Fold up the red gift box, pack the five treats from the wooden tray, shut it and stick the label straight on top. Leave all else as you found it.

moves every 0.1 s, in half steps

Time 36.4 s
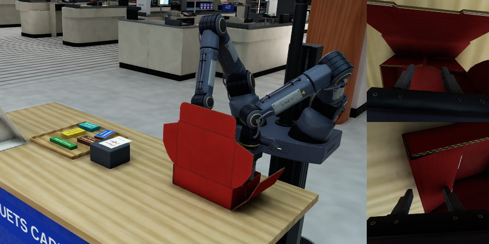C519 R513656597485586451574477437055e528536664 L557654558500600499435500424055e623556576

R504542501526500530500
R497538506524500528494
R495536507524500528500
R491534509519500523490
R489526508512500516500
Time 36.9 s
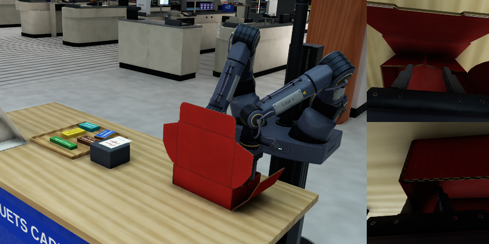C519 R512665598464588468576507435037e558543641 L558653558500600500435500424061e623556576

R490518511507500507479
R490508511502500500500
R490506513501500496490
R490506513501502496490
R492506513502502498490
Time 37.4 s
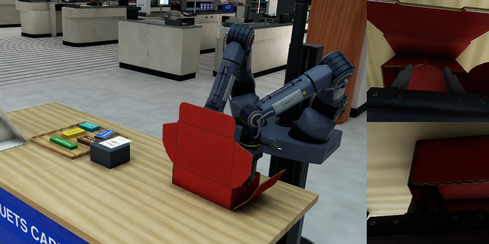C519 R511666599467588466576503435021e553543642 L558653558500600500435500424062e623556576

R494506511504500503490
R497504508504500503476
hold
hold
R497504506
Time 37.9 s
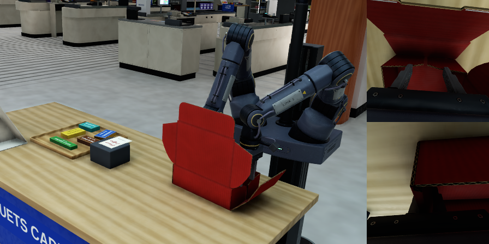C519 R510666600467588466576504435014e553543642 L558653558500600500435500424062e623556576

hold
hold
hold
R500506502500500498497
R500508502497500495500
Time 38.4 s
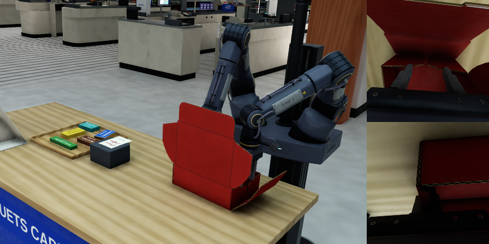C519 R510666600468588465576501435009e549542644 L558653558500600500435500424062e623556576

R500514502
R500520502
R500524502500500498508
R500528502 L505500505
R500522502 L510456512
